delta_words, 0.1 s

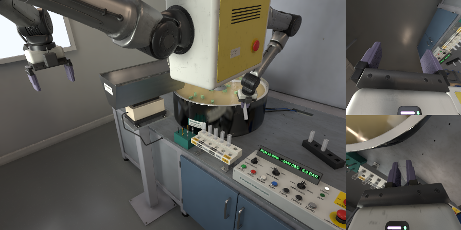R 381 585 1146, 2 94 35, 100 0 -4, 16. L -390 224 669, 0 100 0, 72 0 69, 94. Base. Camera 858, -3 48 88, 100 6 0

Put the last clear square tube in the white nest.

R left 24 down 7 near 63 tipaway 14 ccw 12 tipleft 1 close 6 L right 0 B500500500
